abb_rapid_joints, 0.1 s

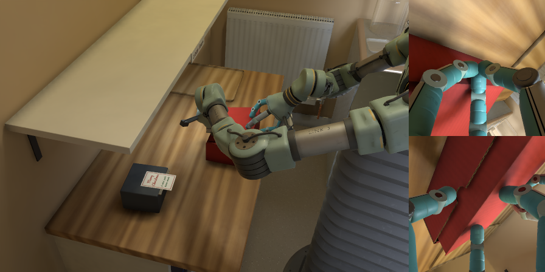R joints 40 13 -64 122 59 -132 107, 472 8 106, 61 13 -78, 76 16 63, 55, tips 0 -35 146, 31 18 147, -31 18 147. L joints 65 26 -76 77 96 -62 -128, 622 41 78, 26 -53 -81, 94 -5 33, 0, tips 0 10 146, 6 -2 147, -7 -2 145. Torso joints 470. Base. Camera 151 979 886, 36 -68 -64, -88 -47 1
T_ROB_R: MoveAbsJ [40.3,12.6,-64.1,122.2,58.9,-132.0,107.3], vmax, fine, tool0;
T_ROB_R: g_MoveTo 55.0;
T_ROB_R: Set_thumb [0.0,-34.5,146.4];
T_ROB_R: Set_index [30.9,18.4,146.6];
T_ROB_R: Set_middle [-31.0,18.3,146.5];
T_ROB_L: MoveAbsJ [65.2,26.4,-76.3,76.8,95.9,-61.6,-127.6], vmax, fine, tool0;
T_ROB_L: g_MoveTo 0.0;
T_ROB_L: Set_thumb [0.0,9.5,146.4];
T_ROB_L: Set_index [5.8,-2.4,146.6];
T_ROB_L: Set_middle [-7.4,-1.9,145.3];
Set_torso [469.8];
Set_base [0.0,0.0,0.0];

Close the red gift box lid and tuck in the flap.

T_ROB_R: MoveAbsJ [40.2,12.8,-64.3,122.1,58.7,-131.6,107.1], vmax, fine, tool0;
T_ROB_R: g_MoveTo 55.4;
T_ROB_R: Set_thumb [0.0,-35.6,146.5];
T_ROB_R: Set_index [30.9,17.6,146.5];
T_ROB_R: Set_middle [-30.8,17.4,146.5];
T_ROB_L: MoveAbsJ [65.1,26.3,-76.4,76.9,95.6,-61.5,-127.4], vmax, fine, tool0;
T_ROB_L: Set_thumb [0.0,7.2,145.6];
T_ROB_L: Set_index [1.1,-1.3,144.4];
T_ROB_L: Set_middle [-3.7,-3.6,144.8];
